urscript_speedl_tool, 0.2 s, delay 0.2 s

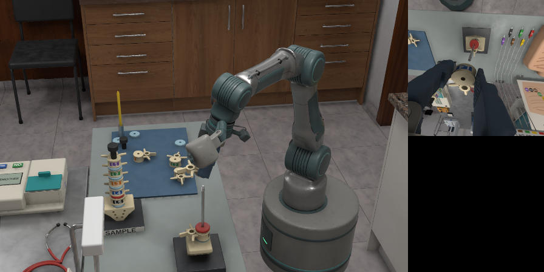R 5 867 1217, -27 96 2, -10 0 -99, 45. Base. Camera 2044, 0 53 85, 100 0 0

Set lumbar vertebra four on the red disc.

speedl(in_tool([0.019, 0.001, 0.053, 0.02, 0.02, 0.02]), a=5)
rq_move(153)
set_base([0.000, 0.000, 0.00])
